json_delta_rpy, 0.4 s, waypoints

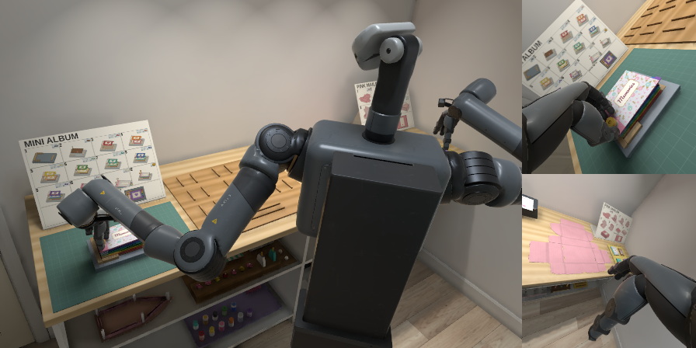R 538 -282 338, 0 0 -100, 100 0 0, 96, tips 17 -13 122, 29 106 123, 6 107 125, -18 107 121. L 10 697 82, -1 0 -100, -90 -44 1, 25, tips 17 -26 124, 25 -68 125, 6 -67 125, -13 -40 67. Base. Camera -700 115 847, 84 15 -52, 21 -97 7

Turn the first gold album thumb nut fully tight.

{"right": {"position": {"x": 0.3, "y": -0.2, "z": -0.1}, "rotation": {"roll": -0.1, "pitch": -0.1, "yaw": 0.0}}, "left": {"position": {"x": 1.1, "y": 1.0, "z": 1.3}, "rotation": {"roll": 0.8, "pitch": -0.8, "yaw": 51.6}, "grip": 0.27, "thumb": {"thumb_x": -0.7, "thumb_y": 0.0, "thumb_z": 0.0}, "index": {"index_x": -0.2, "index_y": -0.8, "index_z": -0.2}, "middle": {"middle_x": 0.0, "middle_y": -0.7, "middle_z": 0.0}, "ring": {"ring_x": -0.1, "ring_y": 0.0, "ring_z": -0.5}}}
